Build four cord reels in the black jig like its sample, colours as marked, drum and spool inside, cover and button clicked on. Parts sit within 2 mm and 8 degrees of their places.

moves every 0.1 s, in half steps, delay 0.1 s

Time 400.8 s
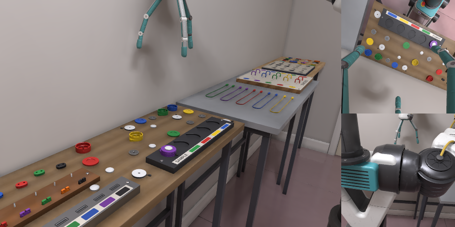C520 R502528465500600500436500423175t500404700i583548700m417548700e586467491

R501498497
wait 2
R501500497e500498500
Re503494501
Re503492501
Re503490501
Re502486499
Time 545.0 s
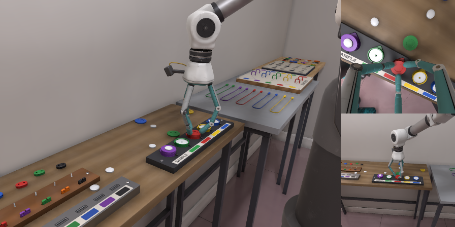C520 R521583443500600501558500581027t500483697i517512697m481512697e590457456

R504508500t500495502i501499501m501499501
R503500498t500489503i508503503m495503503
R502496496t500487503i509504503m493504503
R502492496t500486503i510506503m492506503
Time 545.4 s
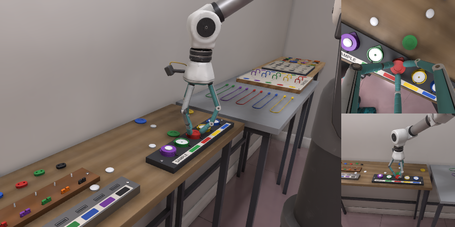C520 R521583443500600500558500581033t500479698i521512699m479511698e591457456

R500486496i503502500m496503501
R498478497500498500500t500500499m499500500
R493472500500488500500t500502499m501499499
R484466508500476500500t500502500i499500500
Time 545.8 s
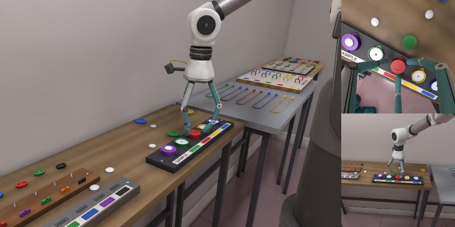C520 R521581443500600500558500582049t500469699i526515699m473515700e592457456

R460470523500458500500
R440478536500444500500t500501500
R429498541500436500500e441504508
R432514539500438500500e437510505
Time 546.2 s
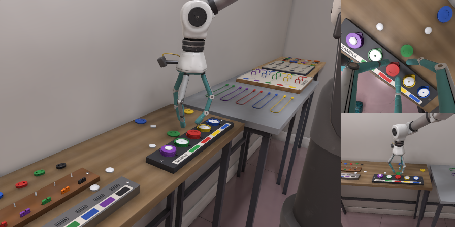C520 R514577447500600500537500593046t500470700i525515699m474515699e589455457

R454524525501456502500e452512503
R477522512501476502500
R494516502
hold
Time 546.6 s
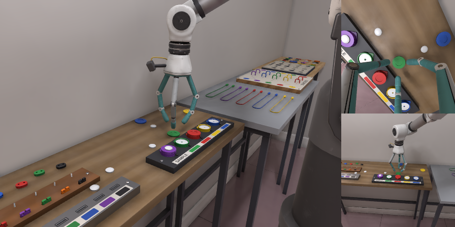C520 R507581452500600500514500599046t500471699i525515699m474515699e580457458

hold
hold
hold
R502506499t500499500i501500500m499501500
R502516499
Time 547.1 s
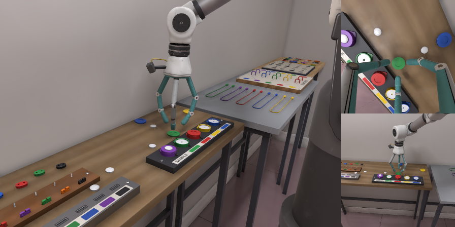C520 R507582452500600500513500599046t500471699i525515699m474515699e580457458

R502524499
R501526497
R500526496
R501526497
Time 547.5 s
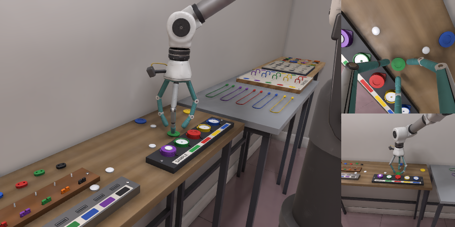C520 R507585452500600500513500599048t500470699i526515699m474515699e578459457

R501522497
R501516497
hold
hold
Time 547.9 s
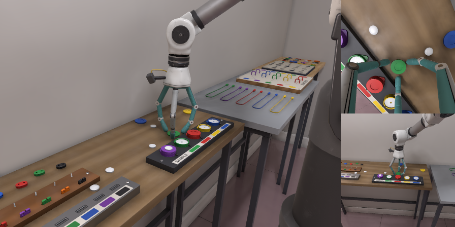C520 R507590452500600500513500599048t500470699i526515699m474515699e577461457

hold
Rt500505500i496498500m504498500
hold
Rt500505500
